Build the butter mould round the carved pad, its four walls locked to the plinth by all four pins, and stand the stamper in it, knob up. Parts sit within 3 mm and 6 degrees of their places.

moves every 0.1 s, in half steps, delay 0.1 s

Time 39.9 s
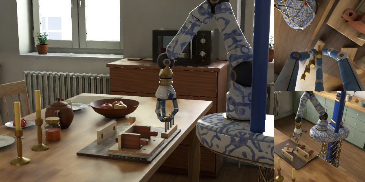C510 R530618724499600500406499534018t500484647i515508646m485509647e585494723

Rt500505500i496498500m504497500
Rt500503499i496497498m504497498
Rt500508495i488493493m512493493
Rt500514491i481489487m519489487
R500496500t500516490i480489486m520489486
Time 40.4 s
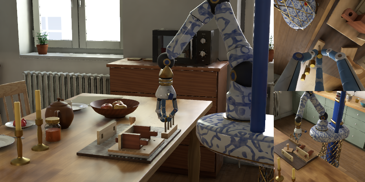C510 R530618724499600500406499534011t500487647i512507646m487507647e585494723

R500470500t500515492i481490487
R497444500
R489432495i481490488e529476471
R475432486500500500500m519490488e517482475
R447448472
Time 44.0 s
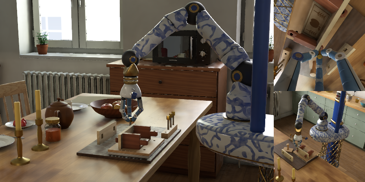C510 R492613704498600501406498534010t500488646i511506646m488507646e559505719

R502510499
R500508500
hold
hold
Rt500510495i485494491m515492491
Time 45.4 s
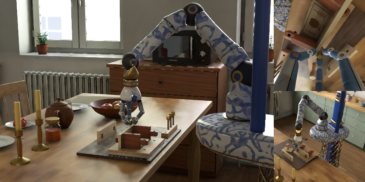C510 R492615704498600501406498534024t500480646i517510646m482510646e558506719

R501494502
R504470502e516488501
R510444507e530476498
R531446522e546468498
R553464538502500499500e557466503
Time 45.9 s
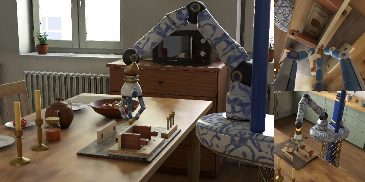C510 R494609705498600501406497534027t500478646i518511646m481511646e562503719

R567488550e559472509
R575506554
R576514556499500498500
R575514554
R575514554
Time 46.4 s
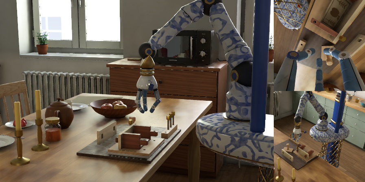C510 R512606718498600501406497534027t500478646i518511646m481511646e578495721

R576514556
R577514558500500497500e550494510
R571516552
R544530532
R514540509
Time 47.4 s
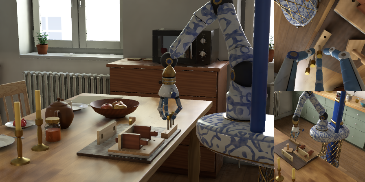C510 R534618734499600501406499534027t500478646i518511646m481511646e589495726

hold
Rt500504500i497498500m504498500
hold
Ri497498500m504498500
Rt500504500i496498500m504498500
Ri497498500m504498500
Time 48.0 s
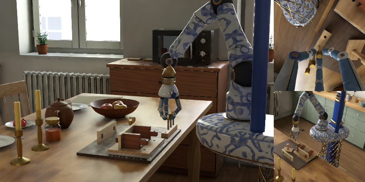C510 R534618734499600501406499534020t500482646i516509646m485509647e589495726

Rt500504500i496498500m504498500
Rt500504501i496498500m504498500
Rt500500501i500499500m501500500
Rt500504498i493495496m508495496
Rt500511493i485491490m515491490
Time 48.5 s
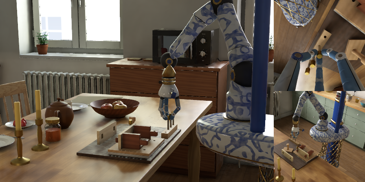C510 R534618734499600501406499534014t500485647i513508647m487507647e589495726

Rt500515491i480489487m520488486
hold
R500484500m518490488
R500456500
R498436497
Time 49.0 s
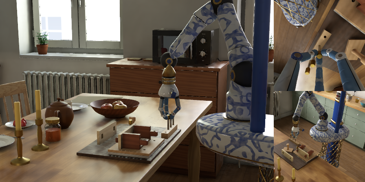C510 R534616734499600501406499534010t500487646i512507646m489506646e591493724

R493430490
R478438474e511482472
R457452452
R441468437
R437480427
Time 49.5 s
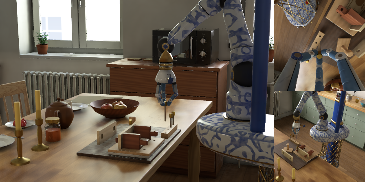C510 R527600727499600502406499534010t500487646i512507646m490506646e591489716

R434482424
R433482425
R436484426
R436484426498500501500e449518498
R434484427
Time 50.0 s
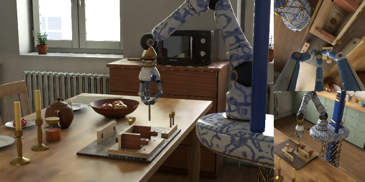C510 R511596708500600502406499534010t500487646i512507646m490506646e580490713

R433484425
R436484426
R434484424
R436486426m517489489
R437490427e439534478
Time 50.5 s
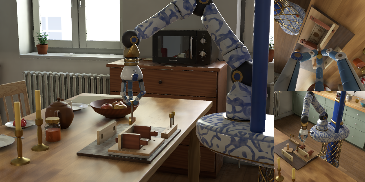C510 R491591685499600501406499534010t500487646i512507646m490506646e560498708

R447508442
R468536466
R487540485
R496520495
hold
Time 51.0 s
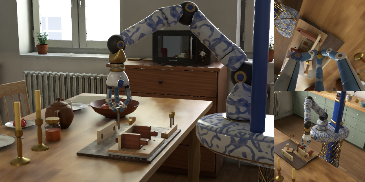C510 R481596674499600501406499534010t500487646i512507646m489506646e550505705

hold
hold
R503508500
R504518502498500501500
R503524500
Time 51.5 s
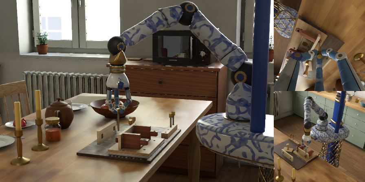C510 R481598674499600501406498534010t500487646i512507646m489506646e550505706

R503524500
R502520499
R500514500
R500512500
R500510500
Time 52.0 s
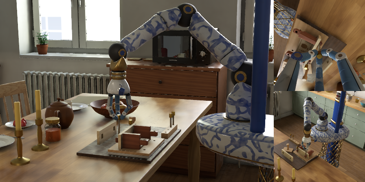C510 R481603674498600500406498534010t500487646i512507646m489506646e549506706

R501506502
hold
R500498500
hold
hold
hold
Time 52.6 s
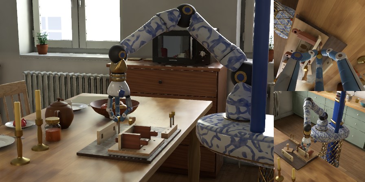C510 R481604674498600500406498534010t500487646i512507646m489506646e549507706

R500514500
R500528500
R500532500
R503530500t500514492i482489489m516490490
R500522500
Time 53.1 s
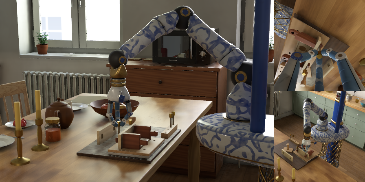C510 R482611674498600500406499534010t500487646i512507646m489506646e546509706

R500516500
R500514500e494508505
R500514500e494508505
R500510500e497504502
R502506499e498504501
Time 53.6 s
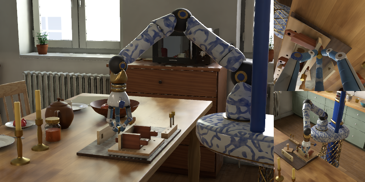C510 R481615674498600500406498534010t500487645i512507646m489506646e545511707

R501504502
hold
R500500500
hold
Rt500511494i486492492m512492493
Rt500504498i495497498m504497498
Rt500499500i501500500m499500500
Rt500499500i501501500m499501500
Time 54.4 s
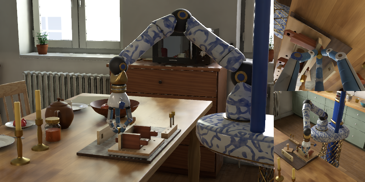C510 R481615674498600500406498534012t500486646i513507646m488506646e545512707

Rt500498500i501501500m499501500
Rt500498500i502501500m498501500
Rt500494500i505503500m494504500
Rt500493500i506504500m493504500
hold
Rm496502500
R500494503t500499501
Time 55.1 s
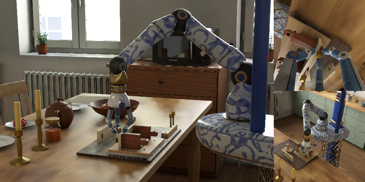C510 R481616674498600500406498534027t500478646i519511646m482511646e544512707

R497466510498500501500t500499501
R492442523496500501500
R480460554488500501500
R469494582481500501500
R463514599478500501500
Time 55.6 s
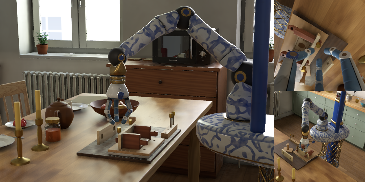C510 R479607680497600496406499534031t500476647i520512646m480511646e548510711

R462522600478500504500e501560576
R462524597478500504500e499570573
R463526599478500504500
R463526599480500503500
R466524589482500503500
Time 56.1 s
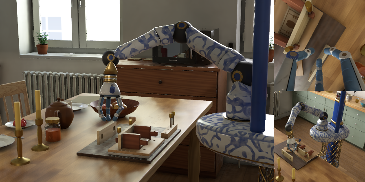C510 R468613710495596473406505534031t500476647i520512646m480512646e548531732

R480514554490502503500
R494506519497502502500
hold
hold
R499508498
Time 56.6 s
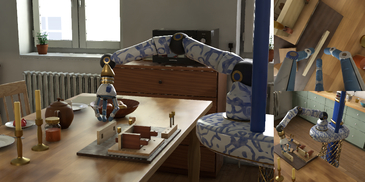C510 R464616720494594466406506534031t500476647i520512646m480512646e546537734

R498520497
R499542498
R500556500
R500544500
R500522500500500500500
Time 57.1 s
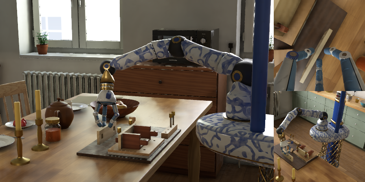C510 R464624719494594466406506534031t500476647i520512646m480512646e545541735

R500508500
hold
hold
hold
Rt500506500i496497501m504498501
Rt500512500i491495501m509495501
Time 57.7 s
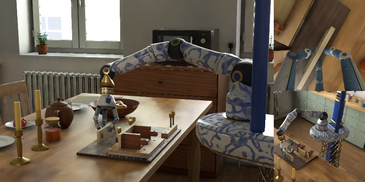C510 R464628719494594466406506534031t500476647i520512646m480511646e544543734

Rt500512500i490494500m510494500
Rt500505498i494497497m506497497
Rt500514491i482488487m518489488
Rt500524483i473482477m527483477
R500480500t500528481i473481477m527482477
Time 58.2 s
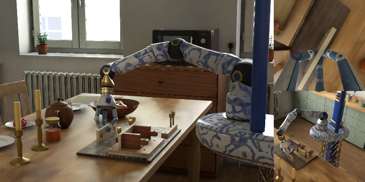C510 R464628719494594466406506534008t500485646i507508643m493507643e544543734

R500446500t500530480i478481480m521481480e510476500
R503424500t500528481i475481476m525482476e512466499
R502418499t500528482e511464495
R505418494
R518420484m525481476
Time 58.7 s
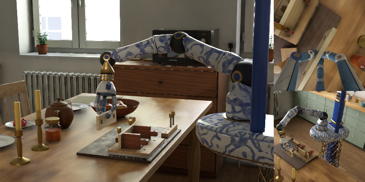C510 R464611719494594467406506534006t500486645i505508642m495508642e547536734

R539434469
R562460449
R580480436499498498500
R586490432e562440504
R588494430e562446499
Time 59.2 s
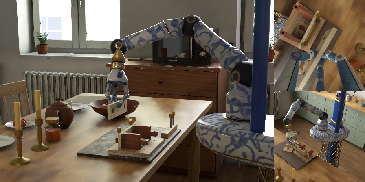C510 R479599707494594467406506534006t500486645i505508642m495508642e559519734

R586494432e557448490
R585494430e553448484
R587494429497498500500e552450479
R585498430e549456476
R585502433499498498500e543462474
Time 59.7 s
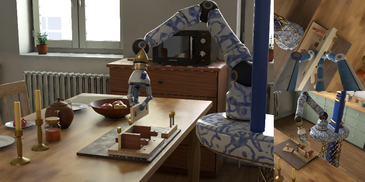C510 R503597687493594467406505533006t500486645i505508642m495508642e575503730

R570520443
R549544462
R525562479
R508566491
R503566498
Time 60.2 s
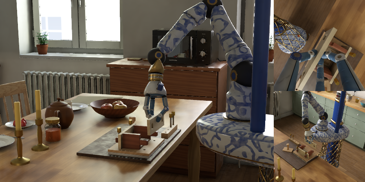C510 R516608676494594466405506532006t500486645i505508642m495508642e578498726

R501566502
R500548500
R500522500
hold
hold
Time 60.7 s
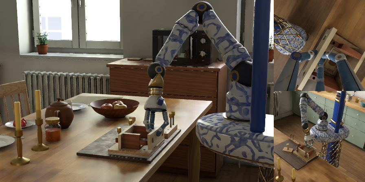C510 R517621676495594466405506532006t500486645i505508642m495508642e569504728

hold
hold
R497504500505500504500
R494510502509498508500
R494508502508498507500
R494504502
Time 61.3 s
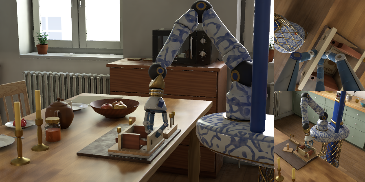C510 R516622676491595469405502531006t500486645i505508642m495508642e568503725

R492502503
R492500503
R492500503
R490500503
R484498505
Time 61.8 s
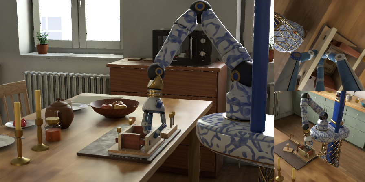C510 R513623677491595470405501531006t500486645i505508642m495508642e566503724

R480500507
R480500507
R479498505
R484498505
R490498503e498508507
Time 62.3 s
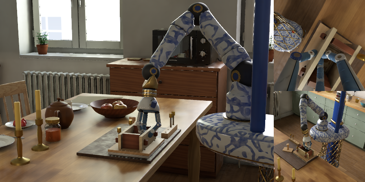C510 R508623679491595470405501531006t500486645i505508642m495508642e564506725

hold
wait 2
R500500500t500515492i486489490m514490490
Rt500499500i499500500m501500500
Ri501500500m499500500
Rt500499500i501501500m499501500
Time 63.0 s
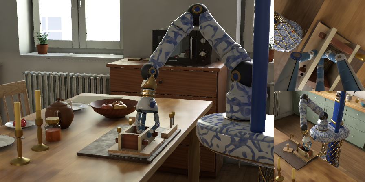C510 R507622679491595470405501531008t500484646i506508643m494508643e564506726

Rt500499499i501501499m499501499
Rt500498499i502501499m498501499
Rt500498500
Rt500498500
R501482502t500500501
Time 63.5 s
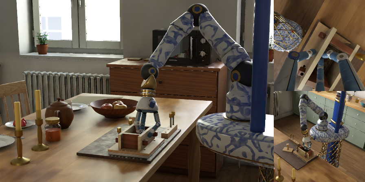C510 R507622679491595470405501531014t500481645i508510642m491510642e564506726

R501452502t500501500
R508436514502500499500t500500501i504501502m497501502
R516438533504500499500t500498500i506501503m494501503
R526454555508500497500i508501503m493501503
R534480574509500496500t500498500i507500502m494501502e549484509
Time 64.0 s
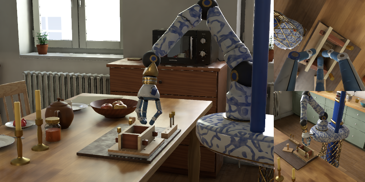C510 R510609684491596473405500532019t500480646i512511644m487510644e573500725

R537498584511502495500i505500502m495500502e545490511
R541502589512502496500m497500501e542490506
R542502588512500496500m498500501e540490503
R541504586514500495500e534490502
R540504588514502495500
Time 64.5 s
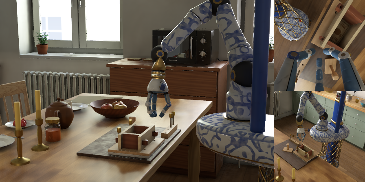C510 R522609710494599484405500533026t500479646i518511647m482511646e588496727

R541504589514502495500
R541504586514502495500
R541502586515500497500
R540502588515500497500e525500504
R540504588514502495500
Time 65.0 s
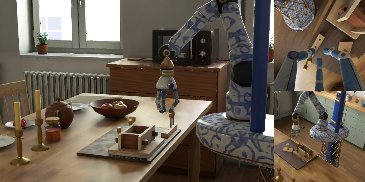C510 R533610735498600496406499534026t500479646i518511647m482511647e596495727

R533514568510502497500
R515532531
R502538506
R497530500
R499516498
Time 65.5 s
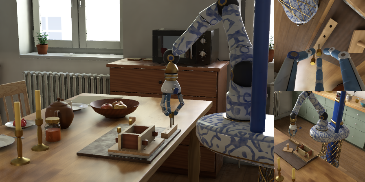C510 R537617744499600501406499534026t500479646i518511647m482511647e595498731

R502508499
hold
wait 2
Rt500504501i496497500m504497500
hold
Rt500504500i495497500m504497500
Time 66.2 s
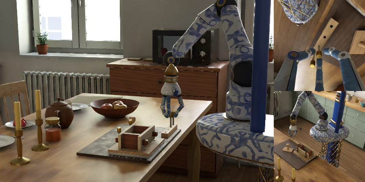C510 R537618744499600501406499534025t500479646i518510647m482510647e595498731

Rt500506500i495497500m505498500
Rt500506500i495498500m505498500
Rt500505500i495497500m505498500
Rt500503498i495497497m504497497
Rt500508495i488493492m512492492
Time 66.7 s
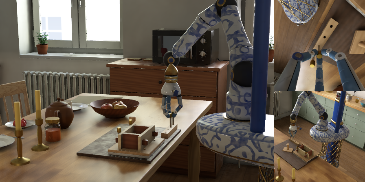C510 R537618744499600501406498534013t500486648i512507648m487508648e595498731

Rt500514492i481489487m519489487
Rt500516491i480489487m520489487
R500484500
R500456500
R499436496
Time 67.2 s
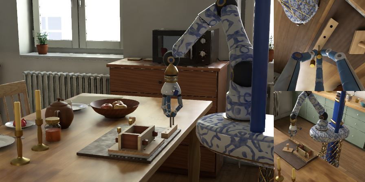C510 R537617744499600501406499534010t500487646i511506646m488507646e595498731

R494432485e521474465
R483442463
R473458436
R466472416
R463478408
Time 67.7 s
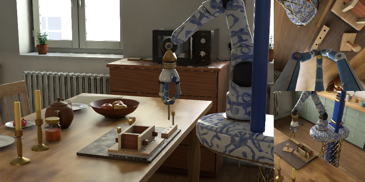C510 R533601733499600502406498534010t500487646i511506646m488507646e597489717

R463480406e476488471
R463478408
R464480410
R463480408
R464490417
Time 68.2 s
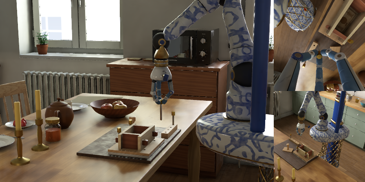C510 R523595708499600502406499535010t500487646i511506646m488507646e589486708

R471508434
R482514456
R493508480
hold
hold
